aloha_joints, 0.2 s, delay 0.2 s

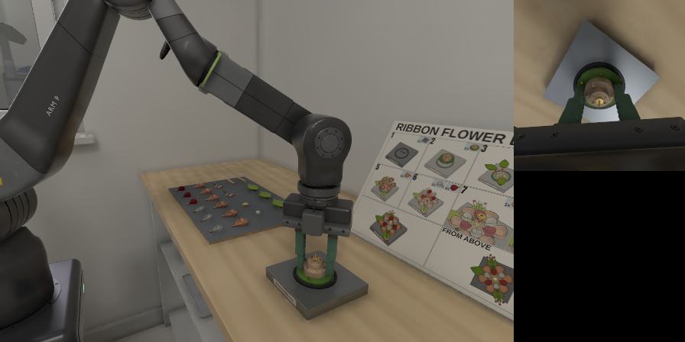R joints 19 45 78 0 57 -58, 555 -236 45, 0 0 -100, 64 -77 0, 40. Torso joints 384. Base. Camera 247 -601 346, 45 85 -27, 88 -47 -1
[0.327, 0.780, 1.361, 0.003, 0.998, -1.019, 0.36, 0.384, 0.000, 0.000, 0.000]

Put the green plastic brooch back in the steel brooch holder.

[0.326, 0.790, 1.360, 0.002, 0.993, -1.014, 0.28, 0.384, 0.000, 0.000, 0.000]
